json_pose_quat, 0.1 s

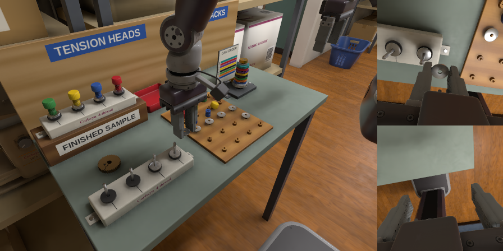R 331 -159 212, 0 0 -100, 0 -100 0, 94. L 410 351 105, -1 -1 -100, -2 -100 1, 27. Base. Camera 87 637 454, 58 -53 -62, -67 -74 1
{"right": {"position": [0.331, -0.159, 0.212], "rotation": [0.000, -1.000, 0.000, 0.001], "gripper": 0.094}, "left": {"position": [0.410, 0.351, 0.105], "rotation": [0.005, 1.000, -0.008, -0.004], "gripper": 0.027}, "base": [0.000, 0.000, 0.000]}

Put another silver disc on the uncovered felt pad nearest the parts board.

{"right": {"rotation": [0.000, -1.000, 0.000, 0.000]}, "left": {"position": [0.411, 0.410, 0.105], "rotation": [0.000, 1.000, -0.008, -0.005], "gripper": 0.020}}
